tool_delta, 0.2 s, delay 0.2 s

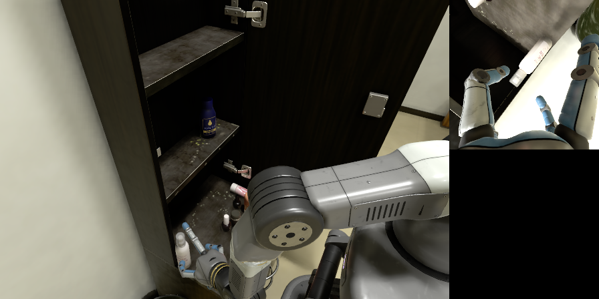R -71 701 393, -50 54 67, -80 0 -60, 66, tips 0 -40 123, 96 0 109, 0 39 123, -96 0 108. Camera 854, 1 64 77, 100 -1 0

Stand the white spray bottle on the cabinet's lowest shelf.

R507504504499501500501t500500500i500500501m500500501
